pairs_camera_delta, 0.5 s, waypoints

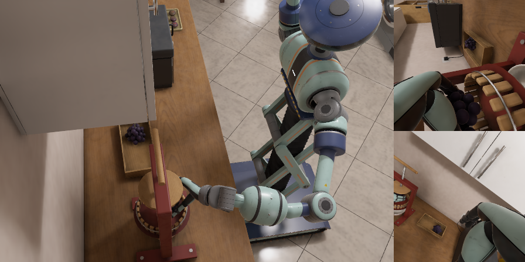R 210 -439 1207, -4 58 81, -99 11 -13, 96, tips 15 -12 123, 21 106 124, 4 106 125, -13 107 122. L -97 233 1329, -84 50 22, 32 78 -54, 96, tips 13 11 123, 22 -102 126, 5 -99 126, -13 -98 121. Camera 1450, 4 -58 -81

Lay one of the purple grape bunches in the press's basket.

R: position x=+0 y=+0 z=+0 rotation rx=+0.0 ry=+0.0 rz=+0.0 | L: position x=-27 y=+26 z=+21 rotation rx=+3.6 ry=+8.4 rz=-6.1 grip=-15 thumb thumb_x=+1 thumb_y=-40 thumb_z=+3 index index_x=-2 index_y=+20 index_z=+3 middle middle_x=+0 middle_y=+13 middle_z=+0 ring ring_x=+0 ring_y=+0 ring_z=+0
